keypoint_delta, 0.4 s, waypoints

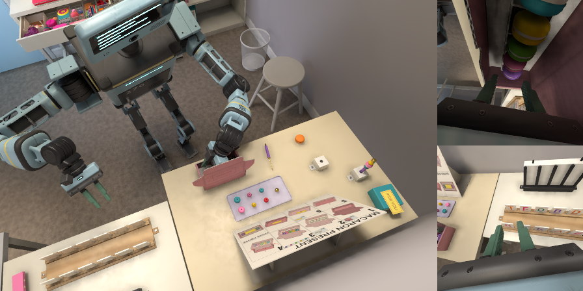R -435 793 239, 44 71 -55, -77 -1 -63, 28. L -106 951 408, -51 81 -29, 35 -12 -93, 48. Base. Camera 1752, -5 87 48, 100 6 0

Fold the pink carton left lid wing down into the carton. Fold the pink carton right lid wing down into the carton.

R585494504485533555508525535 L512448523488498517522506483 B500500500
